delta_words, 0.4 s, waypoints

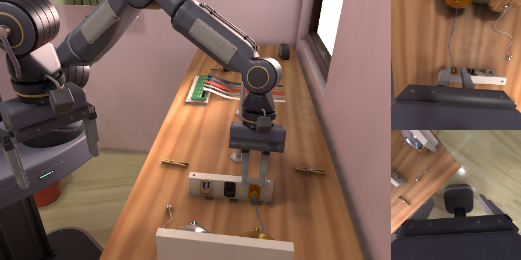R -222 328 449, 0 100 0, -71 0 -70, 110. L 121 468 579, -4 97 -25, -99 0 17, 25. Camera 541, 0 51 86, 100 1 0

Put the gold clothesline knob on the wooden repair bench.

R right 0 tipaway 0 L right 6 down 20 near 7 tipaway 11 cw 21 tipright 4
